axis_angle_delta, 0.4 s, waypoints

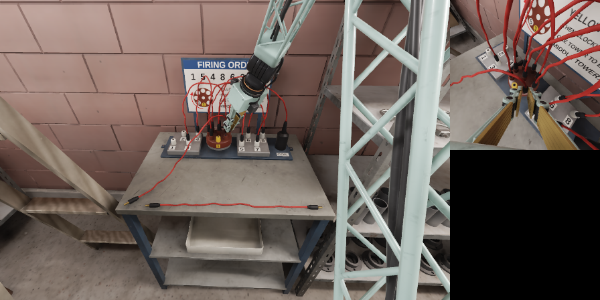R 820 7 169, 44 21 -87, 43 -90 0, 15. Base. Head -12 37. Camera 65 192 612, 78 -17 -60, -21 -98 0

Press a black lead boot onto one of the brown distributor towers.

position: 0.9 0.4 -0.8; rotation: 0.45 -0.89 -0.02 0.6; gripper: 0.1
base: 0.0 0.0 0.0
head: -0.1 0.0
